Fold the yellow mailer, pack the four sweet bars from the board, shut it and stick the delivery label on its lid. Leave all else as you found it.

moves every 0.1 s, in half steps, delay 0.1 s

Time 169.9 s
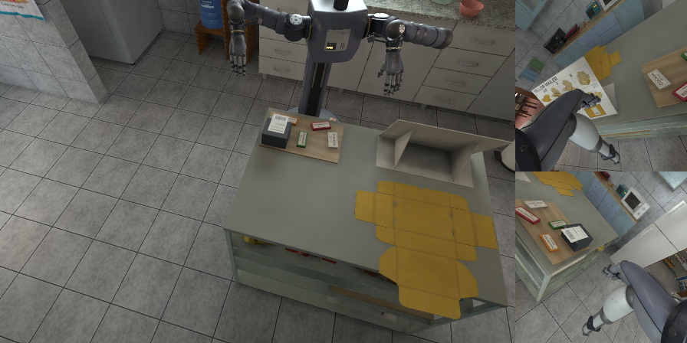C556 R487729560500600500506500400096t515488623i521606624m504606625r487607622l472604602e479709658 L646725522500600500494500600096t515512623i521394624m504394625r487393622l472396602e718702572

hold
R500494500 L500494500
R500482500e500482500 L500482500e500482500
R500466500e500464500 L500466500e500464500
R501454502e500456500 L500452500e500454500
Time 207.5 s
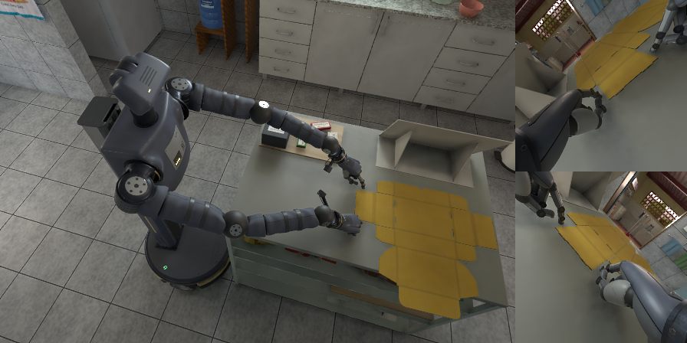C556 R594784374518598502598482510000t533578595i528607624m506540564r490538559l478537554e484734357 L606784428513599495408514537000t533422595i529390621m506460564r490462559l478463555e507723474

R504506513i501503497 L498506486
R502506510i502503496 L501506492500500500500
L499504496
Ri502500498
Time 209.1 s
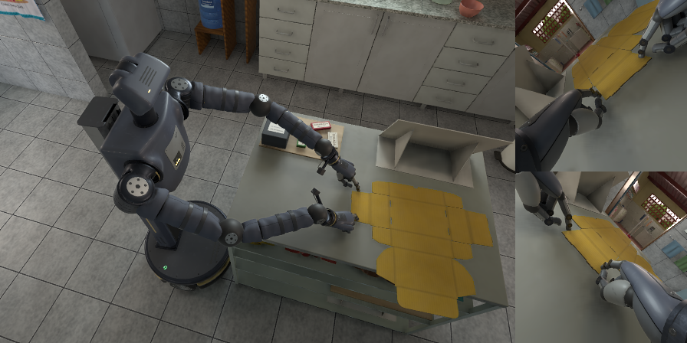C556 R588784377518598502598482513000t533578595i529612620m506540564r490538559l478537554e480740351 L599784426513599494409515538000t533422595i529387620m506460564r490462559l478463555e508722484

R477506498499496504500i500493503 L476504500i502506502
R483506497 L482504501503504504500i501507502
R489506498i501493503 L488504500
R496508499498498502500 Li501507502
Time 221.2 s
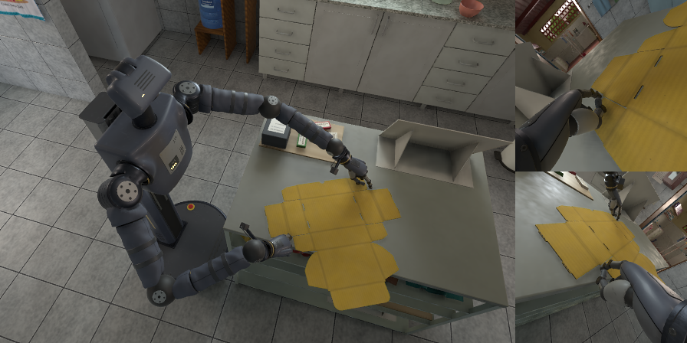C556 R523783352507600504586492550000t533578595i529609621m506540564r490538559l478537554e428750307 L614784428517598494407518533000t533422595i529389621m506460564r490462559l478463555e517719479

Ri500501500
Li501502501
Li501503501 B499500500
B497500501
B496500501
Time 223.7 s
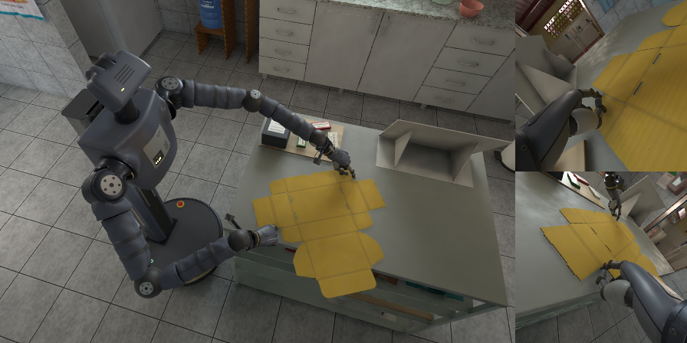C556 R511783362507600504584492554000t533578595i528610621m506540564r490538559l478537554e417750314 L598784441517598494406518530000t533422595i529390621m506460564r490462559l478463555e499719488

B481500506
Li499505502 B477500508
B484500506
Li499505502
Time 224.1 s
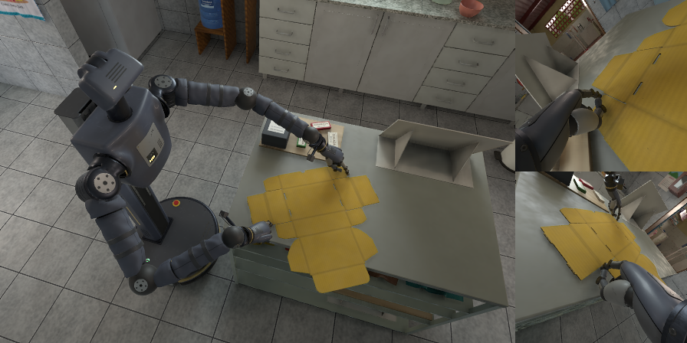C556 R503782367507600504583492555000t533578595i529610621m506540564r490538559l478537554e411750317 L589784448517598494406518528000t533422595i529391622m506460564r490462559l478463555e491719493

R510506497
Li500503501
hold
hold
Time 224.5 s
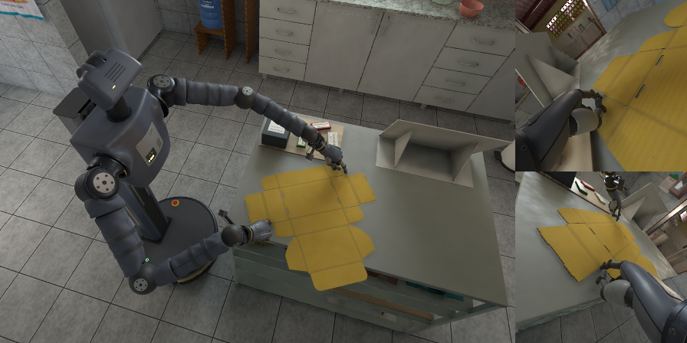C556 R504783366507600504583492555000t533578595i530611621m506540564r490538559l478537554e411750317 L590784448517598494406518528000t533422595i528393623m506460564r490462559l478463555e491719493

Ri498498501 Li500502500
Li500502500
Ri499497501 Li500501500
Li501500500
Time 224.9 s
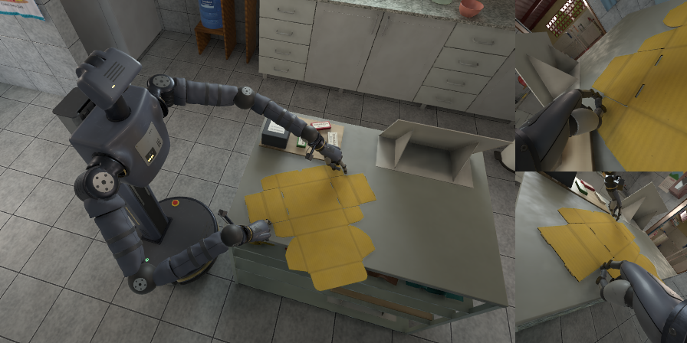C556 R504783366507600504583492555000t533578595i529611621m506540564r490538559l478537554e411750317 L590784448517598494406518528000t533422595i528392622m506460564r490462559l478463555e491719493

R500500500500500500500 L500500500500500500500
R495502491i499496501 L490500495501498502500i501500500
R490502480499502502500i499497501 L474500489504496505500i501500500
R487500477 L466500489504494505500i501500500
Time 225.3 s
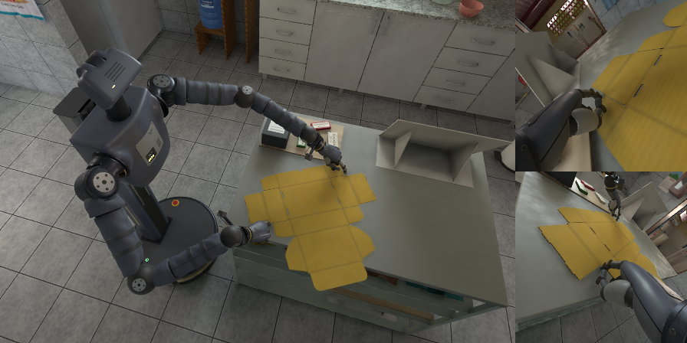C556 R504783365507600504583492555000t533578595i529609621m506540564r490538559l478537554e411750316 L589784447516598495405517527000t533422595i528390621m506460564r490462559l478463555e491719494

R487500479500502500500 L466500498502494506500
R487502477501500498500i500499501 L465498500502492506500
R486502475 L462498499502490506500i501503501
R485502469 L452496500500490508500
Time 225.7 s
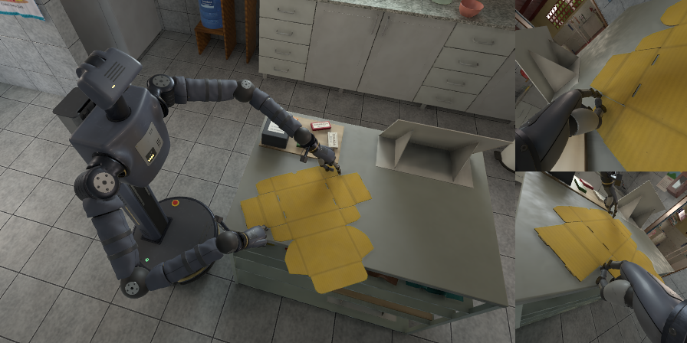C556 R500783359507600505583491554000t533578595i529610621m506540564r490538559l478537554e405749313 L580784446513599497403513520000t533422595i529389621m506460564r490462559l478463555e490716501

R483502463501500498500 L442496501501490510500
R480504462503500495500 L438498502502492508500i500503501e492484536
R480504462503500495500i500499500 L438498502502494508500i499503501
R483506463503500497500 L436498502502496508500i499504501
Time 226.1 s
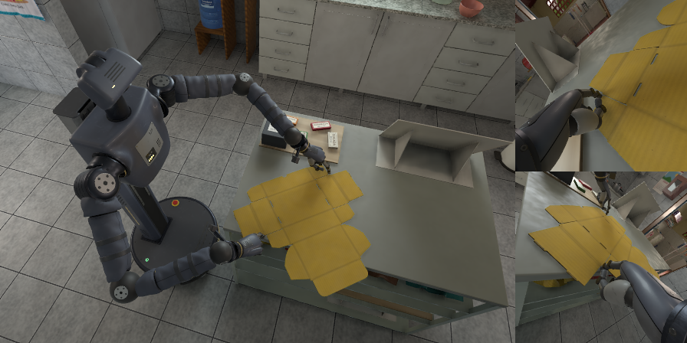C556 R496783351511599506583488554000t533578595i529610622m506540564r490538559l478537554e398747309 L566783447508600499401508514000t533422595i530389621m506460564r490462559l478463555e488713510

R483510465503500497500i500499500 L436498502500496508500
R484508467503500495500i500501500 L439498504500496508500
R485504469 L437498504500498508500i499504502
R485502469501500498500 L437498504502500508500e488488529
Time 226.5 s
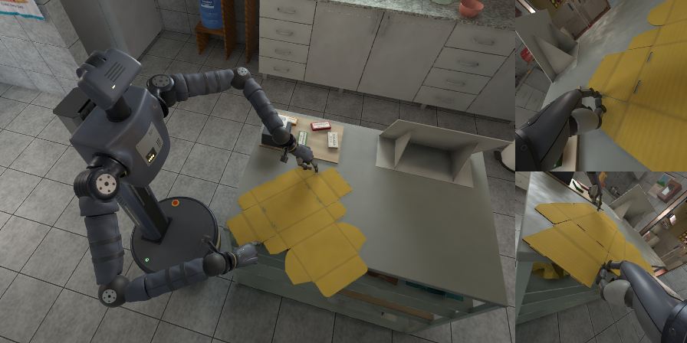C556 R493785345513599508583484554000t533578595i529610622m506540564r490538559l478537554e393746307 L554782447504600499401504511000t533422595i529391621m506460564r490462559l478463555e486712515

R485502471 L437498506502502508500i500503502e489486526
R488502472 L437500506i500502501
R488502474502500499500 L435500507500502506500
R489500478 L436500509500504506500i500502501
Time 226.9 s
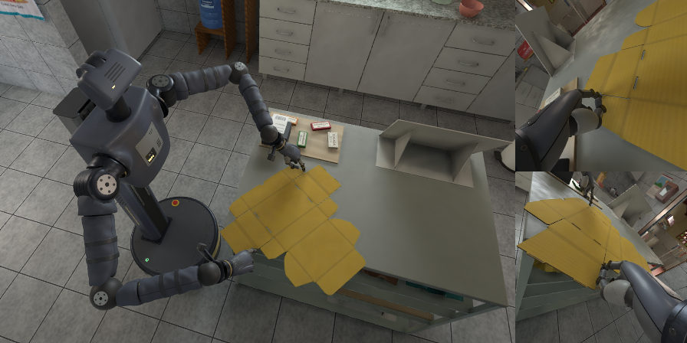C556 R490785338514599510582483554000t533578595i528610622m506540564r490538559l478537554e387743304 L538781449500600500401500512000t533422595i529390622m506460564r490462559l478463555e482710524

R490500480 L436500509502506506500
R490500480 L436500511501510504500
R490500482 L439502512501514504500i500503501e480492531
R491500484 L439502514501518504500
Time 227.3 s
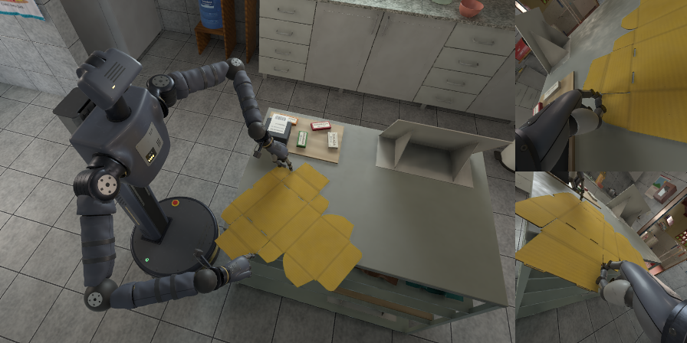C556 R488786333514598510582483554000t533578595i528610622m506540564r490538559l478537554e384742303 L524781451498600501402498519000t533422595i529389622m506460564r490462559l478463555e478710530

R492500486 L441502518501522502500
R492500488 L441502520501526502500i500503500
R493500490 L441502520501530502500i501502500
R493500492 L444504523500534500500i501502500
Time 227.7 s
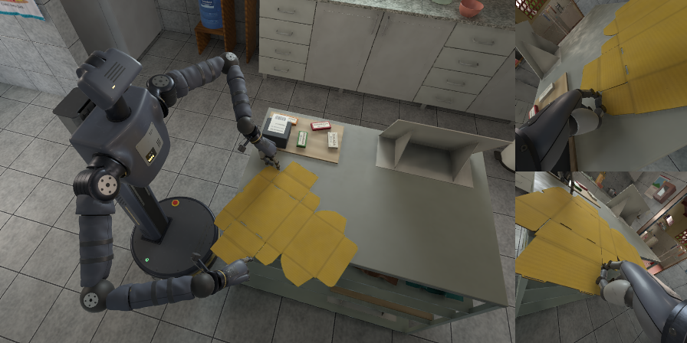C556 R486785331514598510583483554000t533578595i528610622m506540564r490538559l478537554e383741302 L513781454498600501406497535000t533422595i528390621m506460564r490462559l478463555e473709537

R494500493i501501499 L449504524498540501500
R494498495i501500499 L453502524498546501500i500503501
R495498497 L455502524498546499500
R496500499 L454504520497544497500i500504502
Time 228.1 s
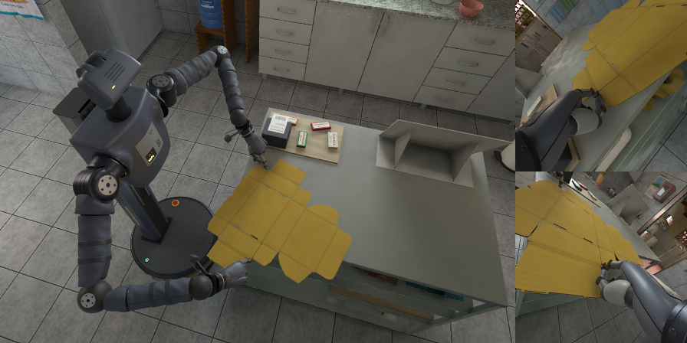C556 R485785329514598510583483554000t533578595i529609621m506540564r490538559l478537554e381740302 L502781460499600501422499562000t533422595i529390621m506460564r490462559l478463555e462708547

L453506518495542497500
R496500501i500500501 L455506518494540495500
R497500503 L455508516494540495500i501502501
R497500505i500501500 L457508511493536498500
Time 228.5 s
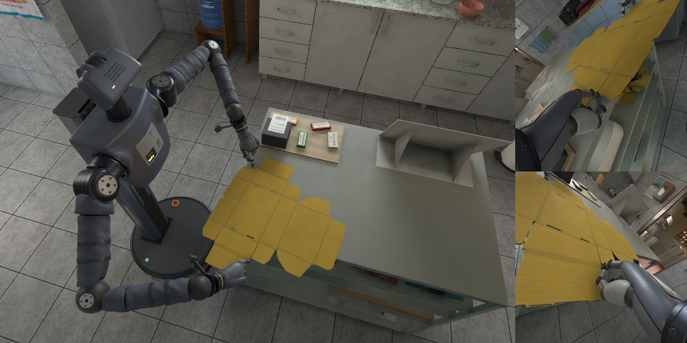C556 R484785329514598510583483554000t533578595i529609622m506540564r490538559l478537554e380740301 L490782464503600496448505585000t533422595i528391622m506460564r490462559l478463555e449706556

R497500505 L461508510493530498500
R497500505 L466510506495522497500
R497500505 L474512504496516499500i501501500
R497500503 L478510502496512499500
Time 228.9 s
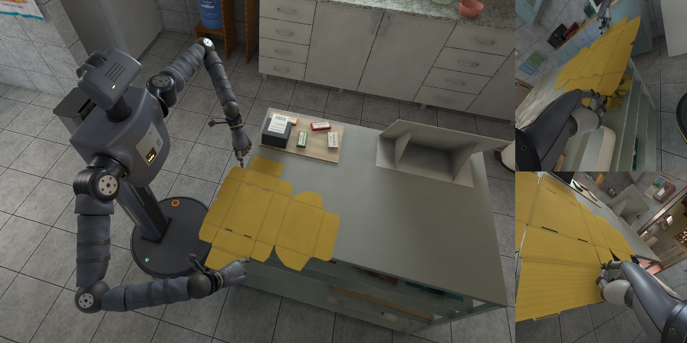C556 R484785330514598510583483554000t533578595i528610622m506540564r490538559l478537554e380740301 L483784465504599491463510592000t533422595i529393623m506460564r490462559l478463555e445705558

R497500503 L478506502495512497500i501499499
R499500504 L475504501496512499500i501498499
R499500504 L477502501496512499500i501497499
R497500505i501500500 L477502501494512500500i500497499
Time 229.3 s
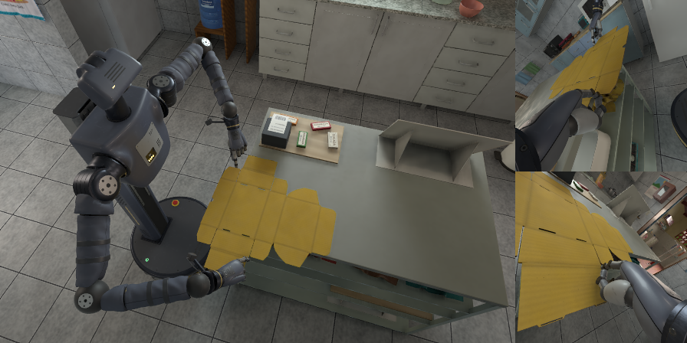C556 R483786331514598510583483554000t533578595i528610621m506540564r490538559l478537554e380739301 L478785465504599486472514595000t533422595i529392622m506460564r490462559l478463555e441705559

R497500505 L477504501494510500500i500497499
L484502501498508499500i500497499
R499500502i502501499 L494500500i500497499
R492500500 L508500500
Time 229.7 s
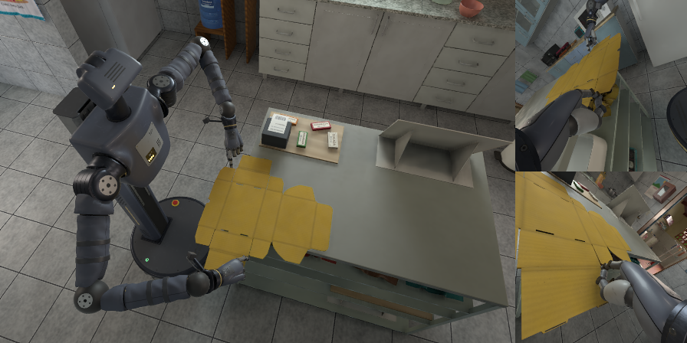C556 R483786332514598510583483554000t533578595i528609622m506540564r490538559l478537554e379739301 L474786465504599484478517596000t533422595i529391622m506460564r490462559l478463555e440705560

R483500499 L519500501i500497499
R482498497 L520498503
R487498498 L513500502
R492500500 L507500502
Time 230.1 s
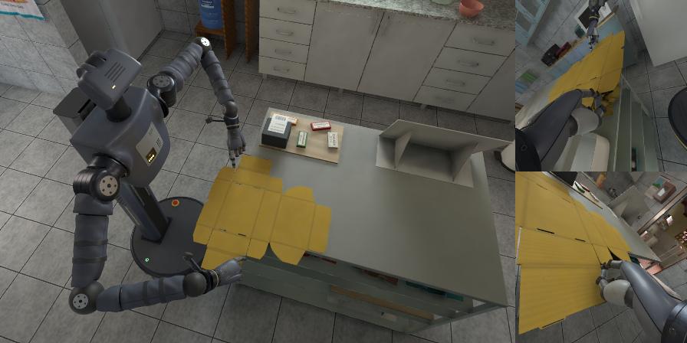C556 R480785331514598510583483554000t533578595i530610621m506540564r490538559l478537554e377738301 L478785466504599484478517596000t533422595i529389621m506460564r490462559l478463555e441705559

Ri499499501 Li500501500
hold
Li500502501
hold
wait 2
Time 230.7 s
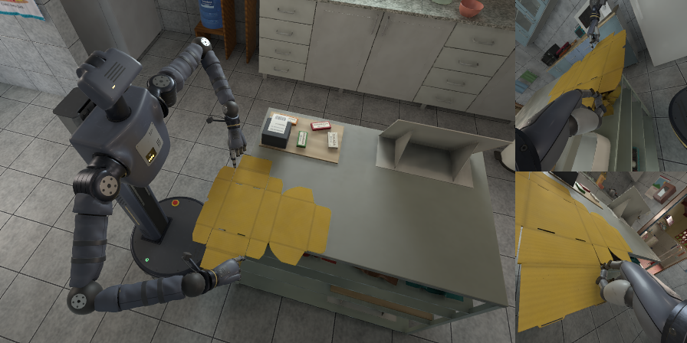C556 R479785332514598510583483554000t533578595i529610621m506540564r490538559l478537554e376737300 L478785466504599484478517596000t533422595i529391622m506460564r490462559l478463555e441705559

hold
L499500502
hold
L500500500
hold
L500502500
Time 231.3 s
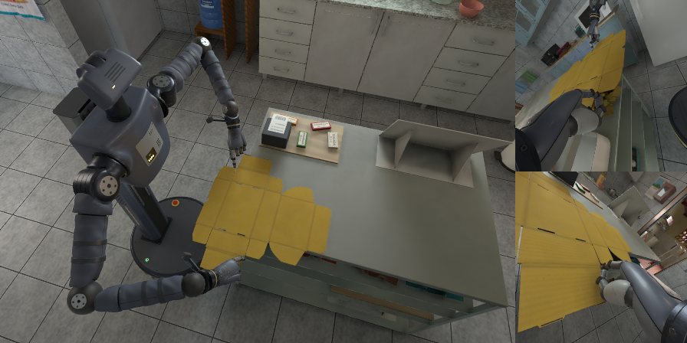C556 R479785332514598510583483554000t533578595i529610622m506540564r490538559l478537554e376737300 L478786466504599484478517596000t533422595i529391622m506460564r490462559l478463555e441705559

R499502498e500492500 Le506492498
Re501486502 Le511484495
Re499484504 Le515478494
Re500484506 Le519476492
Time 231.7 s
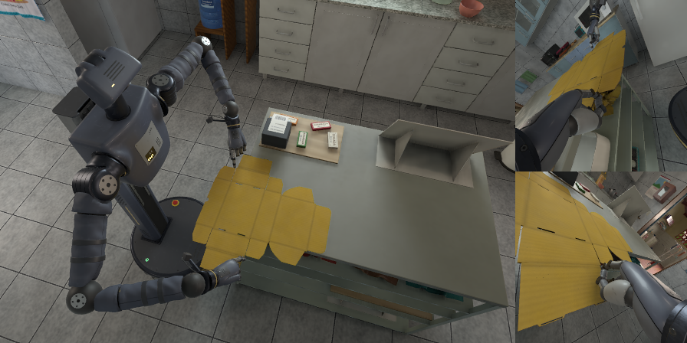C556 R479786331514598510583483554000t533578595i529610622m506540564r490538559l478537554e376735301 L478786466504599484478517596000t533422595i529391622m506460564r490462559l478463555e443702559

Re500482508 Le522472489
Re500480508 Le522472489
Re500480508 Le522474489
Re500482508 Le518478490
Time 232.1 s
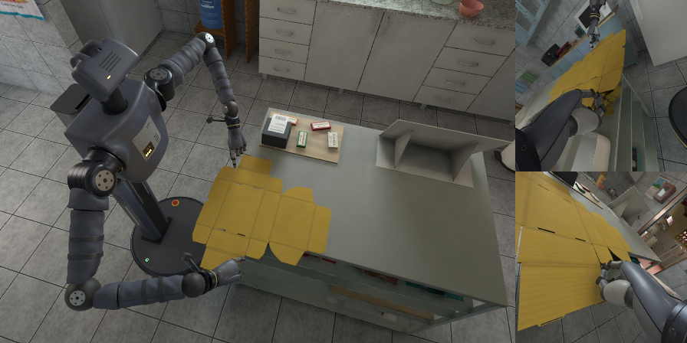C556 R479786331514598510582483554000t533578595i529610622m506540564r490538559l478537554e376732302 L478786466504599484478517596000t533422595i529391622m506460564r490462559l478463555e446697557

R501498502e500484506 Le514482492
Re501490504 L500498500
hold
hold
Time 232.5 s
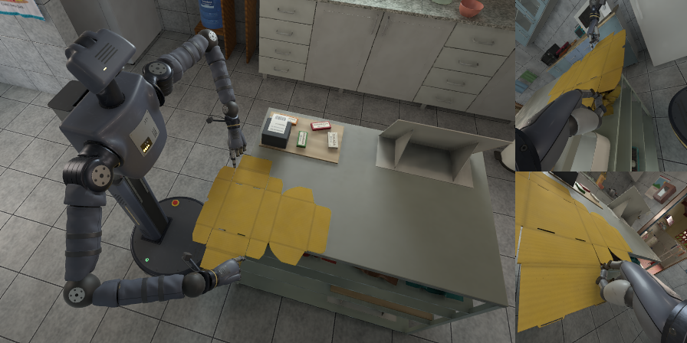C556 R479786332514598510583483554000t533578595i529610622m506540564r490538559l478537554e377728304 L478786466504599484478517596000t533422595i529391622m506460564r490462559l478463555e450693555

hold
hold
Le492506502
L500500500
R498500501 Le487510506
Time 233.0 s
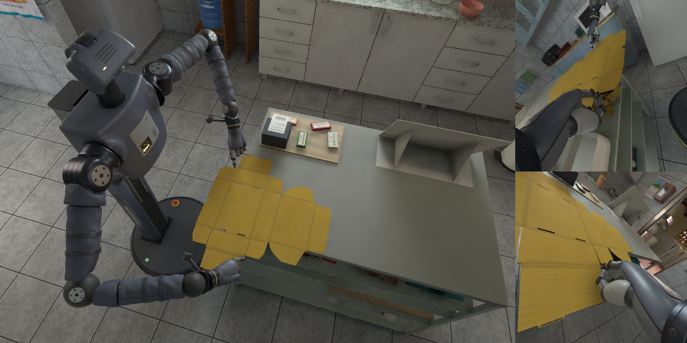C556 R479785331514598510583483554000t533578595i529610622m506540564r490538559l478537554e377728304 L478786466504599484478517596000t533422595i529391622m506460564r490462559l478463555e449694556

Le487516504
hold
Le485510506
hold
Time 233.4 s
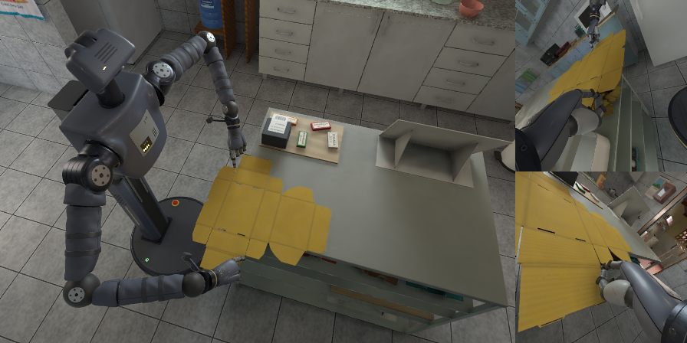C556 R479785332514598510583483554000t533578595i529610622m506540564r490538559l478537554e377728304 L478786466504599484478517596000t533422595i529391622m506460564r490462559l478463555e446697556

R500500500 Le488512503
hold
Le487512504
hold
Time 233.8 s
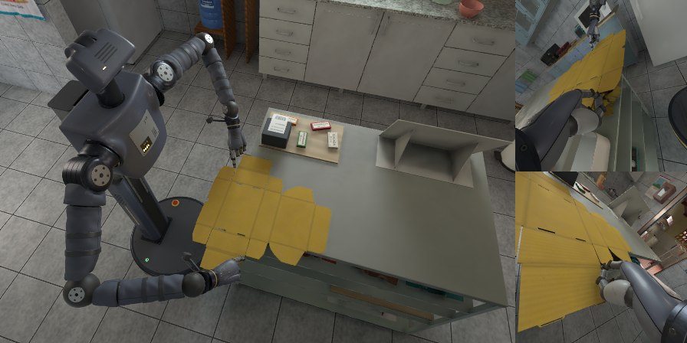C556 R479786332514598510583483554000t533578595i529610622m506540564r490538559l478537554e377728304 L478786466504599484478517596000t533422595i529391622m506460564r490462559l478463555e445699557

Le488512503
Le485516505
L498500499498500501500
Le486514502
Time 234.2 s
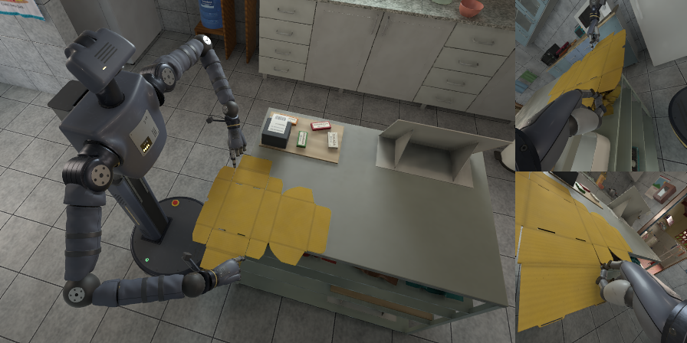C556 R479786332514598510583483554000t533578595i529610622m506540564r490538559l478537554e377728304 L478786466504599484478517596000t533422595i529391622m506460564r490462559l478463555e441702558

Le482518503
Le482518503
Le482520501
Le480522502
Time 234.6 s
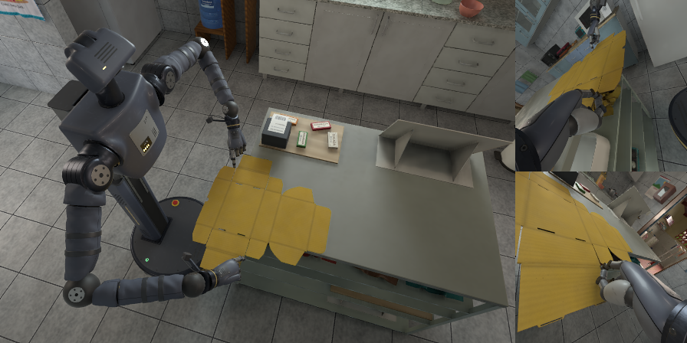C556 R479786332514598510583483554000t533578595i529610622m506540564r490538559l478537554e377728304 L478786466504598483478517596000t533422595i529391622m506460564r490462559l478463555e439705558

Le475526501
Le470534498
Le466538498
Le463544494
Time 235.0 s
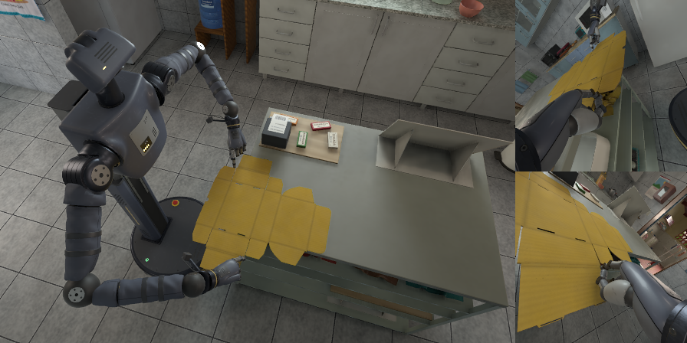C556 R479785331514598510583483554000t533578595i529610622m506540564r490538559l478537554e377728304 L478786466504598483478517596000t533422595i529391622m506460564r490462559l478463555e431713558

Le457552490
Le453560483
Le449564476
Le451566469
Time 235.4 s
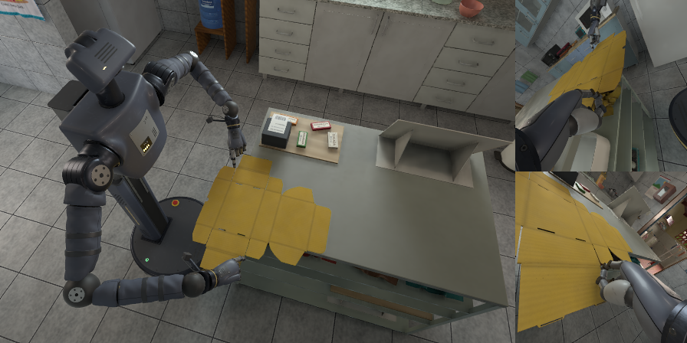C556 R479785332514598510583483554000t533578595i529610622m506540564r490538559l478537554e377728304 L478786466504598483478518596000t533422595i529391622m506460564r490462559l478463555e421726554

Le468544478
hold
hold
R508496491506502507500 L497482505
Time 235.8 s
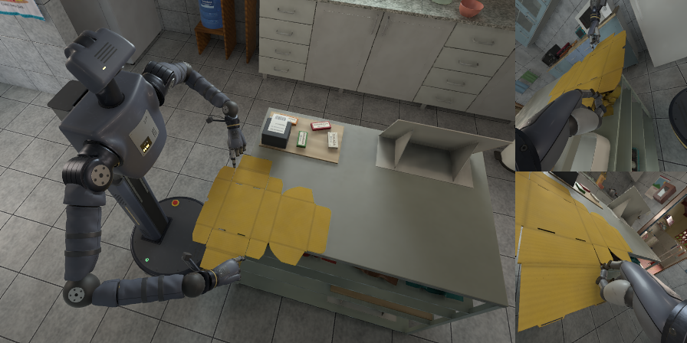C556 R479785332514598510583483554000t533578595i529610622m506540564r490538559l478537554e377728304 L478786466504598483478517596000t533422595i529391622m506460564r490462559l478463555e417732551

R514494483515502514500 L496464507
R516498485523502520500 L501462496502502499500
R514502492528502523500 L508468479504504499500
R515504494529502527500 L518468455507506496500
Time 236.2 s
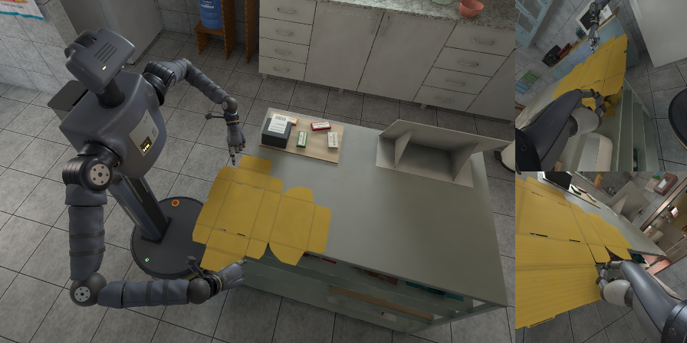C556 R481785329503597522585486550000t533578595i529610622m506540564r490538559l478537554e384731305 L478779466504599484479517596000t533422595i529391622m506460564r490462559l478463555e420729553

R513504494529502527500 L522466435511510495500
R513506494529504527500 L527470417513512494500e581560434
R512506492529504527500 L530478405515512494500e586570410
R512506492531502526500 L530486399517512493500e591564393
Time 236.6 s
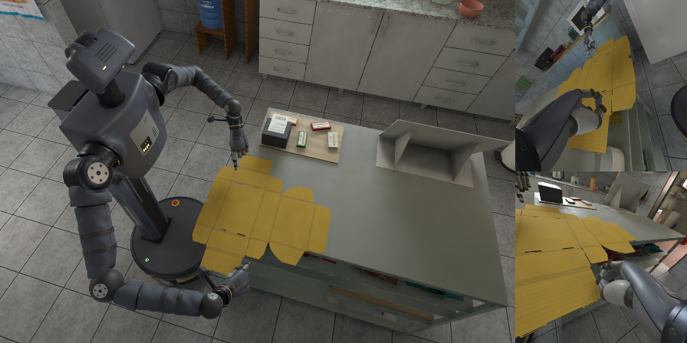C556 R483786329487590541588492547000t533578595i529610622m506540564r490538559l478537554e393733308 L482773453507599491486510598000t533422595i529391622m506460564r490462559l478463555e432736545

R513506494531502526500 L531492395519512492500
R513508496529504529500 L531496395519512492500
R511508495527504527500 L529498400518512490500
R510510499523502522500 L524496412514512492500
